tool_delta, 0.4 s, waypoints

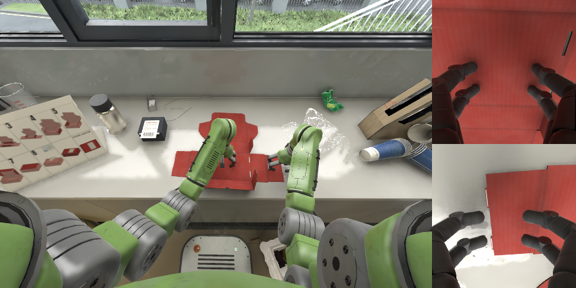R 299 727 354, -9 100 1, -99 -9 6, 46, tips 18 -31 131, 18 31 131, -18 31 131, -18 -31 130. L 27 723 384, 0 100 1, -100 0 5, 73, tips 18 44 147, 18 -44 147, -18 -44 147, -18 44 147. Base. Head 1 56. Camera 741, 0 83 56, 100 0 0

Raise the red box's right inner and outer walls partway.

R498506517500500500499t500500501i500500500m500500500r500500500 L502501513500501500507i500493501m500500500r500494501 B500500500
